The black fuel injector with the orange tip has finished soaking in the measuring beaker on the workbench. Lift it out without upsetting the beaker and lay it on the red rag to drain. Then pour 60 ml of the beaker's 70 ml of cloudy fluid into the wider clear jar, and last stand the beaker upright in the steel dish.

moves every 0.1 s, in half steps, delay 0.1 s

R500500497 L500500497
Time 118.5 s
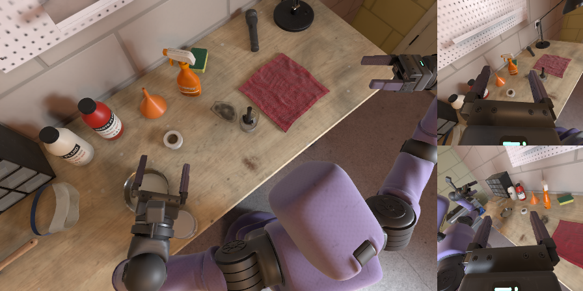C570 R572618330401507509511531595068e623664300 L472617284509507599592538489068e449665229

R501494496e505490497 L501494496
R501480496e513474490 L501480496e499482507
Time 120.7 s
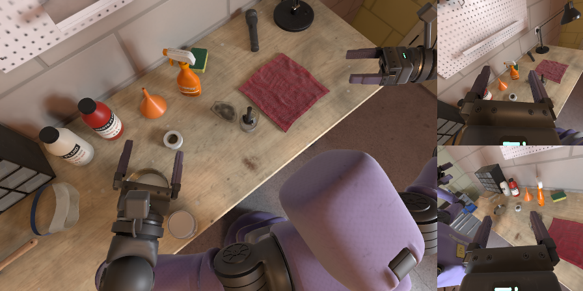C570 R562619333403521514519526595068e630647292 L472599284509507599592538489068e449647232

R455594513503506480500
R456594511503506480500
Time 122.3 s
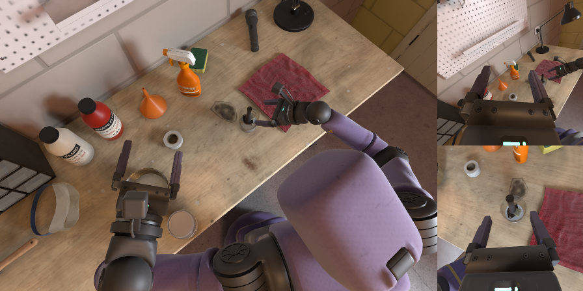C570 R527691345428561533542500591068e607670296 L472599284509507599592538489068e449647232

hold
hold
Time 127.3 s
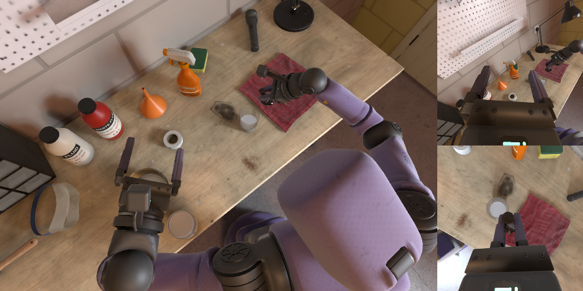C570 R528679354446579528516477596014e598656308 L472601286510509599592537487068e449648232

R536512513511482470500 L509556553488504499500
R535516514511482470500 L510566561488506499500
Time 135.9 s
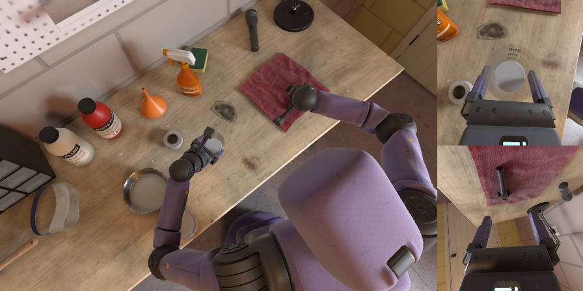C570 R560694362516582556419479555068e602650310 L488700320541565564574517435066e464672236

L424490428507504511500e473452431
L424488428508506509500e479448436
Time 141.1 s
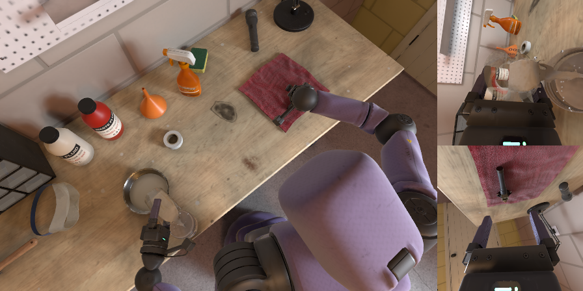C570 R560694362516582556419479555068e602650310 L456686273508519598519596479066e498676194

L504496495508500506500
L505496497508502506500
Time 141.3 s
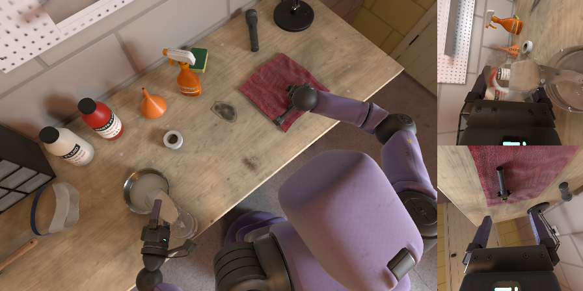C570 R560694362516582556419479555068e602650310 L456686272508517598517597482066e499677195

L505496497507502508500
L504496495507500508500
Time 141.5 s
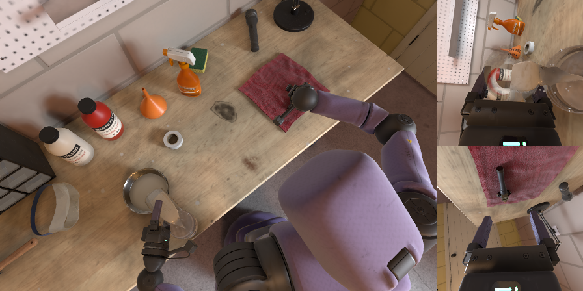C570 R560694362516582556419479555068e602650310 L457686272508514599514598485066e500677196

L504496495509500507500
L504498495509500507500
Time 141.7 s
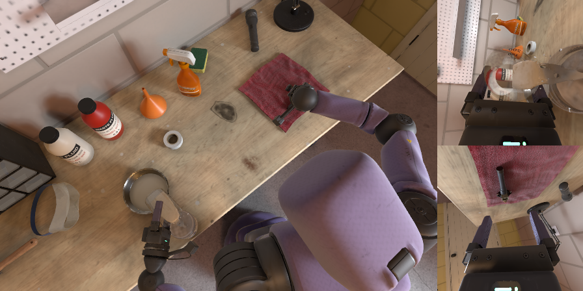C570 R560694362516582556419479555068e602650310 L457685272508512599511599488066e501678196

L504498495507500508497
L504496498505500507500
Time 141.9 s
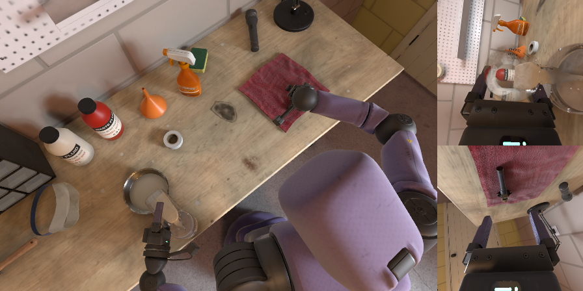C570 R560694362516582556419479555068e602650310 L457686272507509599508599491066e503679197

L504496498505500504500
L502498497
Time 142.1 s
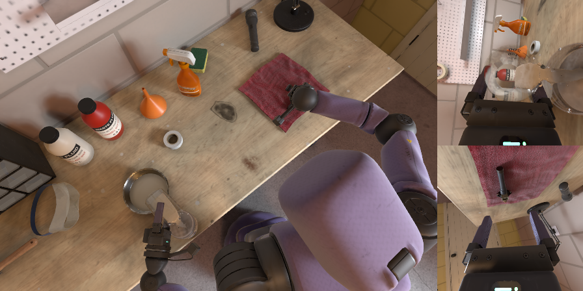C570 R560694362516582556419479555068e602650310 L457685272507507600506600493066e503679198

hold
hold
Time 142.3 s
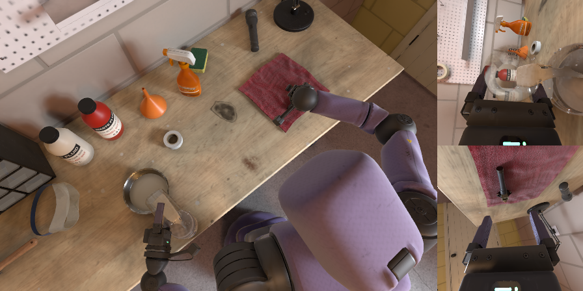C570 R560694362516582556419479555068e602650310 L457685271507506600506600493066e504680198

hold
L501500498498500499500
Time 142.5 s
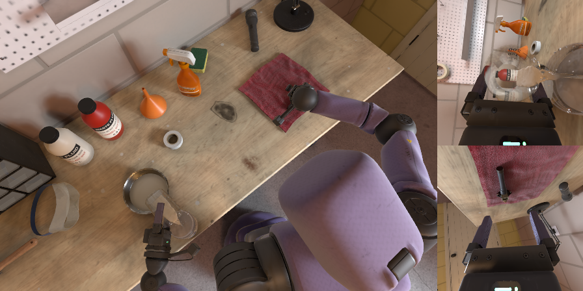C570 R560694362516582556419479555068e602650310 L457685271507506600506600493066e504680198

L500500500495500496500
L500500500492500491500
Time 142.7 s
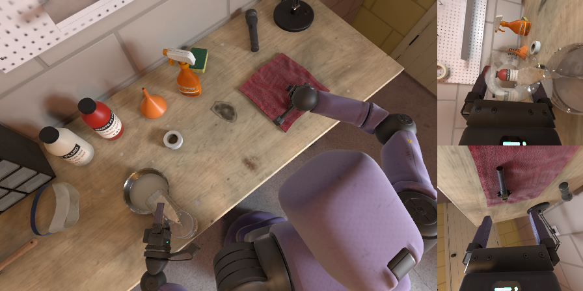C570 R560694362516582556419479555068e602650310 L457685272507507599507599492066e503680198

L499502502487500487500
L498504503481500482500
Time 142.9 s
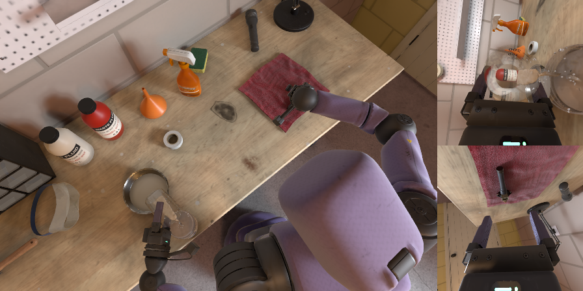C570 R560694362516582556419479555068e602650310 L457686272508511599511599488066e502679197

L498504503477500477500
L498504503477500477500
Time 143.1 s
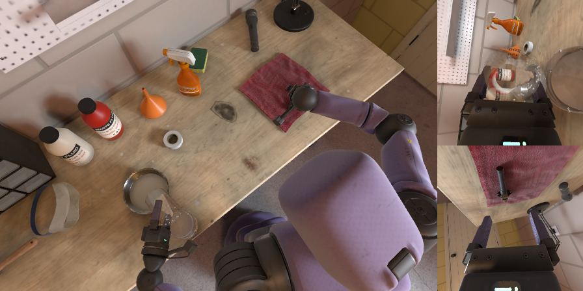C570 R560694362516582556419479555068e602650310 L456686273509518598518596480066e500677195

L495506503476500479500
L495504503474500477500
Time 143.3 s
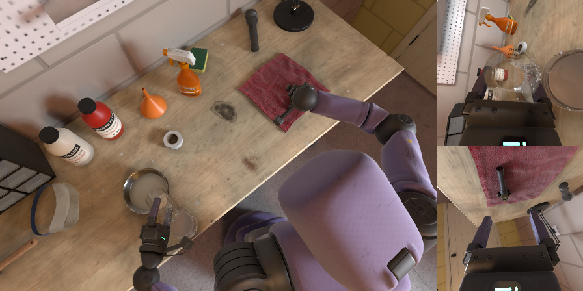C570 R560694362516582556419479555068e602650310 L456687273511526596527592472066e496675193

L498500503476498476500
L498500503476498476500
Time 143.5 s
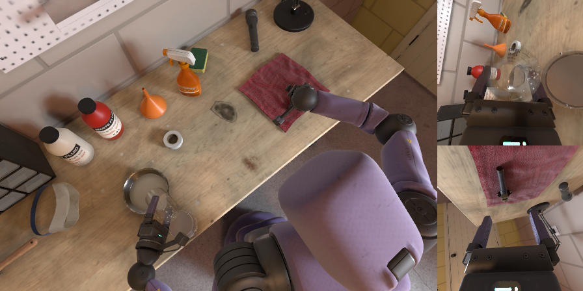C570 R560694362516582556419479555068e602650310 L455687274513535593535586463066e491672192

L498498503477500477500
L498498503482500481500e456470501
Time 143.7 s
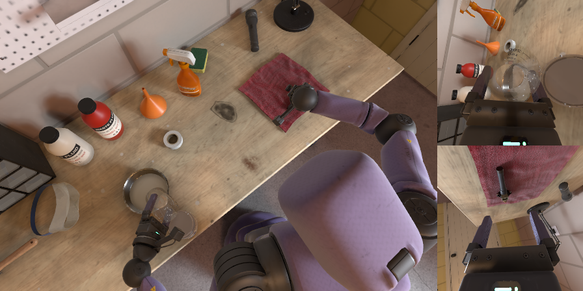C570 R560694362516582556419479555068e602650310 L454688274517542589543578455066e487668191

L499498502484500485500
L500498500489500491500
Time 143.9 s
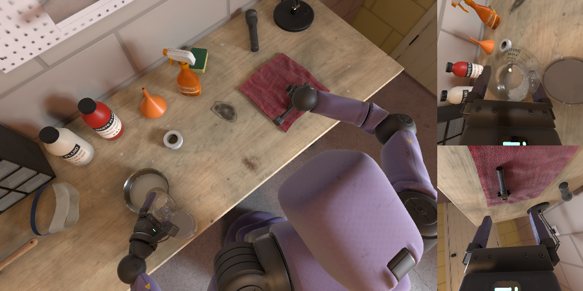C570 R560693362516582556419479555068e602650310 L454687275520547586548572450066e482665191

L501498498494500495500
hold
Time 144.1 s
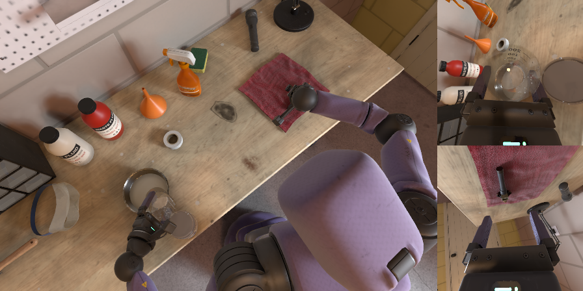C570 R560694362516582556419479555068e602650310 L454688275521549584550568447066e479663191

hold
hold
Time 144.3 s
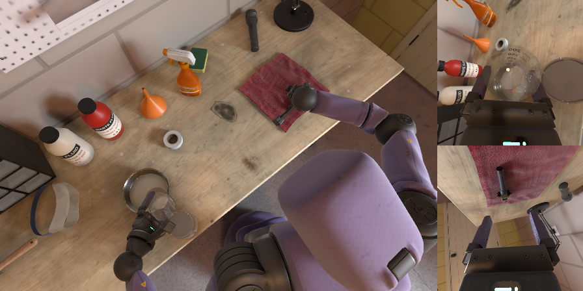C570 R560694362516582556419479555068e602650310 L454687275522550584551568447066e479663191

hold
hold
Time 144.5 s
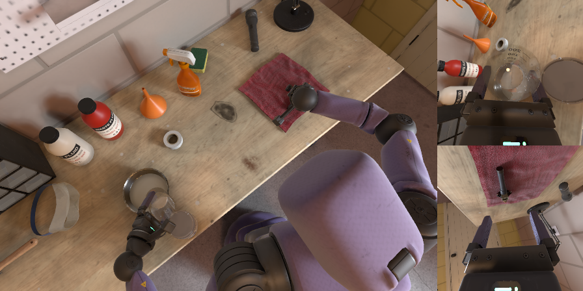C570 R560694362516582556419479555068e602650310 L454687275522550584551568447066e479663191

L503498500
hold
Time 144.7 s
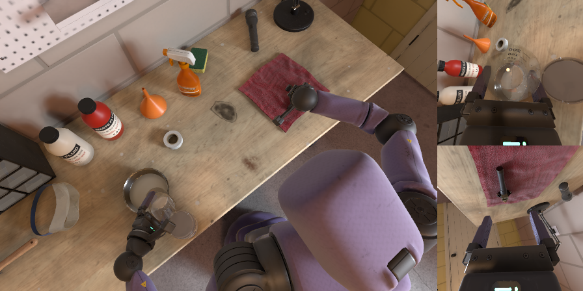C570 R560694362516582556419479555068e602650310 L454687275522550584551568447066e479663191

hold
hold
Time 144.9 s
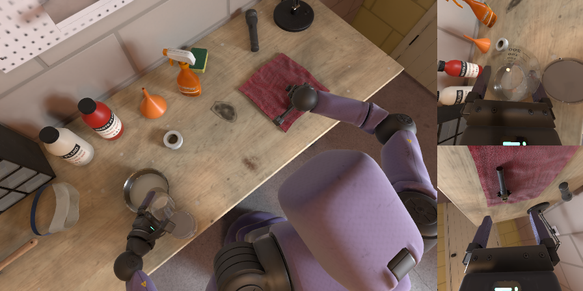C570 R560694362516582556419479555068e602650310 L454687275522550584551568447066e479663191

hold
hold
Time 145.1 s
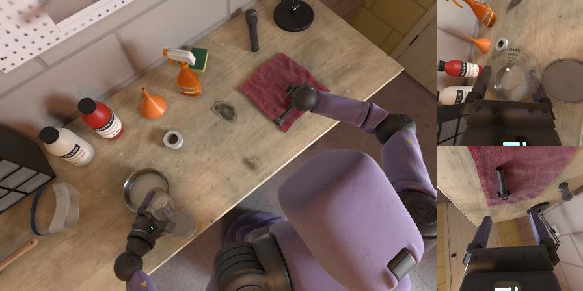C570 R560694362516582556419479555068e602650310 L454687275522550584551568447066e479663191

hold
L501498498498500499500
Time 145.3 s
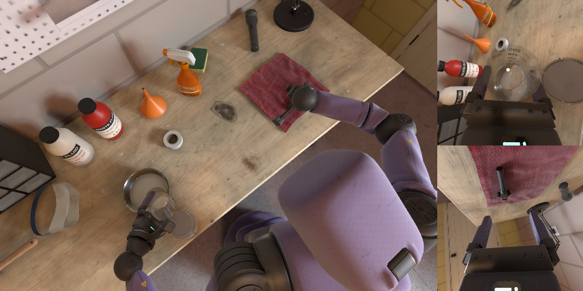C570 R560694362516582556419479555068e602650310 L454687275522550584551568447066e479663191

L500498500498498496500
L497500500497498495500
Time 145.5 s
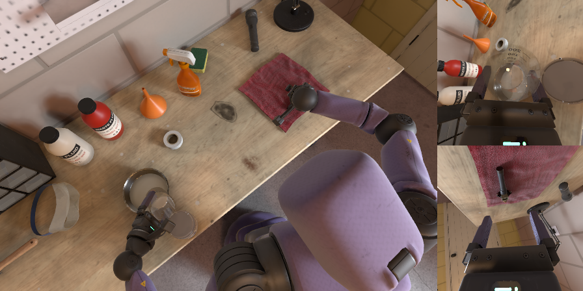C570 R560694362516582556419479555068e602650310 L453687275522550584551567446066e478663191

L493504505495494491500
L488506509490490484500
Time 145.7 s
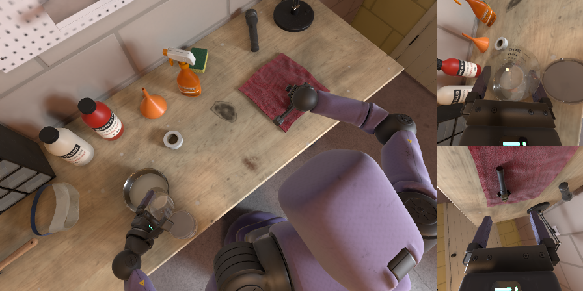C570 R560694362516582556419479555068e602650310 L453688276522551583554565446066e477662191

L483506512485488480500
L479506514484486478500
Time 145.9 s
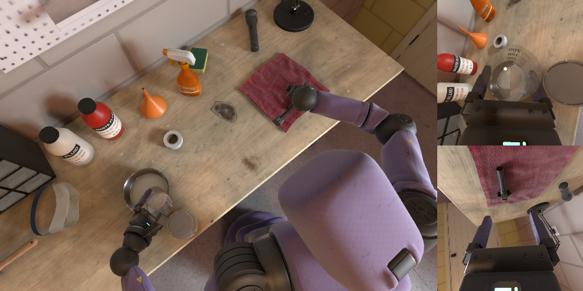C570 R560694362516582556419479555068e602650310 L451689277522553582561558445066e475662193

L479508514484484475500
L478508516483484474500
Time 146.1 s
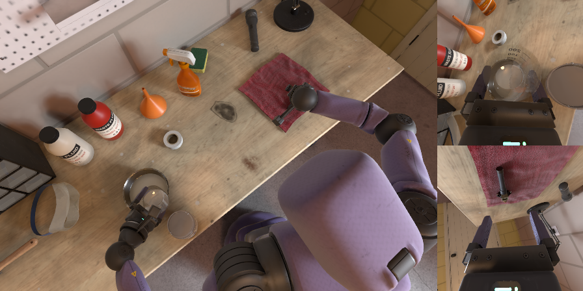C570 R560694362516582556419479555068e602650310 L448690279523556579569548446066e471660195

L478506516481484475500
L479506514481484475500
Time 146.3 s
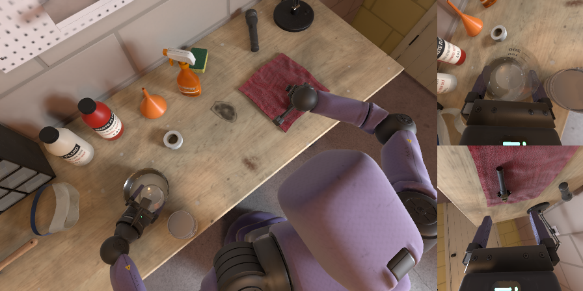C570 R560694362516582556419479555068e602650310 L445691281524559577576537447066e467658197

L479506514483484474500
L480506515483486474500
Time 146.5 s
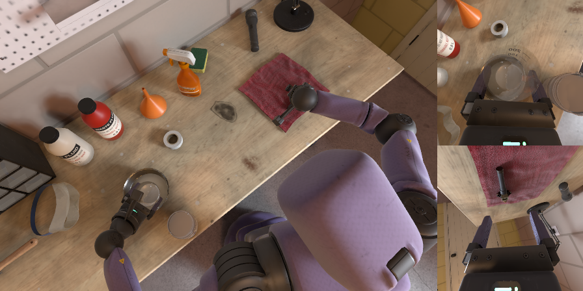C570 R560694362516582556419479555068e602650310 L443692283526562574583525450066e463656200

L479510517481486475500
L479518517484486478500
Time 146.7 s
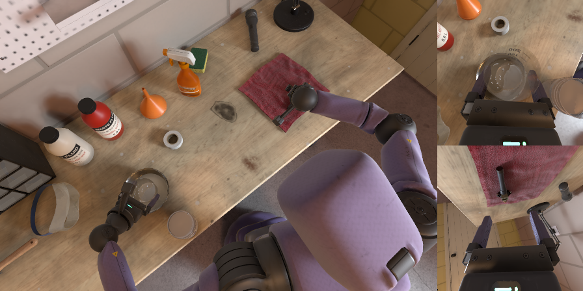C570 R560694362516582556419479555068e602650310 L440693285529564571587513453066e460654204

L479536514490490484500
L481552511493494492500
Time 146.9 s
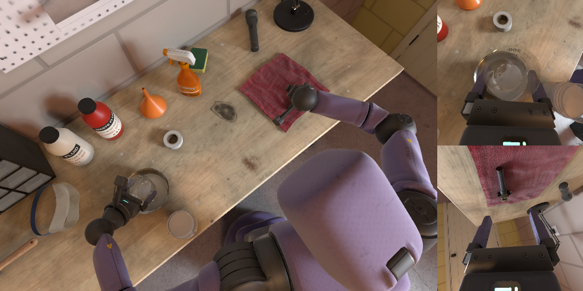C570 R560694362516582556419479555068e602650310 L437696287531566569590503457066e456652209

L485556509497496498500
L491550508
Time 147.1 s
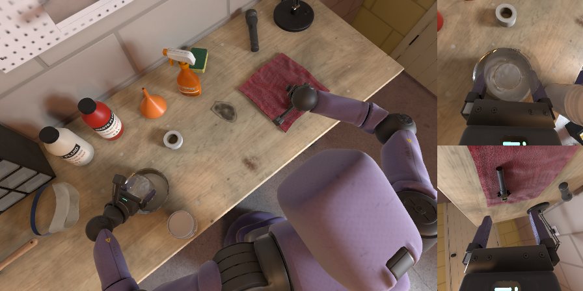C570 R560694362516582556419479555068e602650310 L435703288531567568591500459066e455654213

L498536503
L500522500
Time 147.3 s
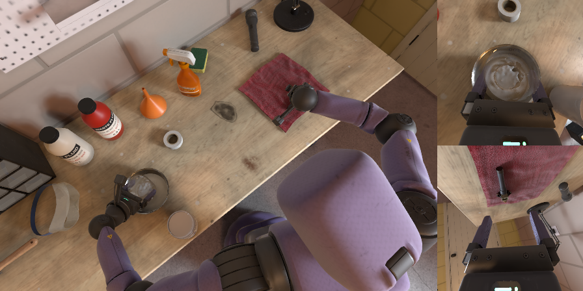C570 R560694362516582556419479555068e602650310 L434708289531567568591500459066e455657217

L504514498
L504510498
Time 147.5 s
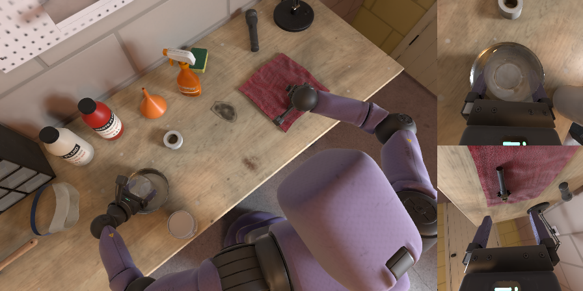C570 R560694362516582556419479555068e602650310 L434710289531567568591500459066e456659219

hold
hold
